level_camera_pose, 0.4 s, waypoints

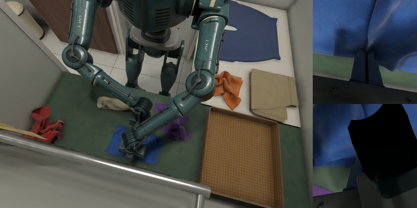R -42 735 133, -7 96 -28, -97 0 24, 3. L -79 734 15, -7 97 -25, 96 0 -26, 2. Base. Camera 1530, 4 93 36, 100 -5 0
R490684283493596472403500524003 L480684254493597475596500474002 B500500500

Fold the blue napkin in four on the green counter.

R490674284494596472403501524006 L481675254494597475597499474000
